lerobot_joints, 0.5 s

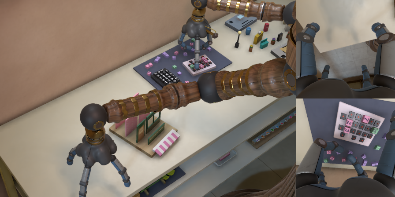R joints 82 40 -87 84 41 -88 -21, 575 -532 52, -1 1 -100, 92 40 -1, 22, tips 0 -20 163, 145 0 158, 0 21 163, -146 0 158. L joints -42 45 87 98 -45 -98 39, 631 358 157, 0 0 -100, 0 -100 0, 195, tips 0 110 179, 110 0 179, 0 -110 179, -110 0 179. Torso joints 531. Base. Camera 151 1156 1469, 25 -65 -72, -92 -39 3
{"right_j1.pos": 81.8, "right_j2.pos": 40.3, "right_j3.pos": -87.3, "right_j4.pos": 84.1, "right_j5.pos": 40.9, "right_j6.pos": -87.6, "right_j7.pos": -21.1, "right_grip.pos": 11, "right_thumb_x.pos": 0.0, "right_thumb_y.pos": -20.3, "right_thumb_z.pos": 162.8, "right_index_x.pos": 145.4, "right_index_y.pos": 0.0, "right_index_z.pos": 157.8, "right_middle_x.pos": 0.2, "right_middle_y.pos": 20.9, "right_middle_z.pos": 163.1, "right_ring_x.pos": -145.6, "right_ring_y.pos": 0.0, "right_ring_z.pos": 157.9, "left_j1.pos": -42.3, "left_j2.pos": 45.0, "left_j3.pos": 86.8, "left_j4.pos": 97.7, "left_j5.pos": -45.4, "left_j6.pos": -97.6, "left_j7.pos": 39.1, "left_grip.pos": 100, "left_thumb_x.pos": 0.0, "left_thumb_y.pos": 109.7, "left_thumb_z.pos": 178.9, "left_index_x.pos": 109.8, "left_index_y.pos": 0.0, "left_index_z.pos": 178.8, "left_middle_x.pos": 0.0, "left_middle_y.pos": -109.8, "left_middle_z.pos": 178.8, "left_ring_x.pos": -109.8, "left_ring_y.pos": 0.0, "left_ring_z.pos": 178.8, "t1.pos": 531.2, "forward.pos": 0.0, "left.pos": 0.0, "turn_left.pos": 0.0}

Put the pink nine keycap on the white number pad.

{"right_j1.pos": 68.9, "right_j2.pos": 42.3, "right_j3.pos": -75.1, "right_j4.pos": 69.6, "right_j5.pos": 40.9, "right_j6.pos": -84.2, "right_j7.pos": -1.8, "right_grip.pos": 11, "right_thumb_x.pos": 0.0, "right_thumb_y.pos": -20.0, "right_thumb_z.pos": 162.7, "right_index_x.pos": 144.9, "right_index_y.pos": 0.0, "right_index_z.pos": 158.3, "right_middle_x.pos": 0.2, "right_middle_y.pos": 20.7, "right_middle_z.pos": 163.2, "right_ring_x.pos": -146.1, "right_ring_y.pos": 0.0, "right_ring_z.pos": 157.2, "left_j1.pos": -42.4, "left_j2.pos": 45.0, "left_j3.pos": 86.8, "left_j4.pos": 98.0, "left_j5.pos": -45.4, "left_j6.pos": -97.8, "left_j7.pos": 38.9, "left_grip.pos": 100, "left_thumb_x.pos": 0.0, "left_thumb_y.pos": 109.7, "left_thumb_z.pos": 178.9, "left_index_x.pos": 109.8, "left_index_y.pos": 0.0, "left_index_z.pos": 178.8, "left_middle_x.pos": 0.0, "left_middle_y.pos": -109.8, "left_middle_z.pos": 178.8, "left_ring_x.pos": -109.8, "left_ring_y.pos": 0.0, "left_ring_z.pos": 178.8, "t1.pos": 530.7, "forward.pos": -0.1, "left.pos": 0.1, "turn_left.pos": 0.0}
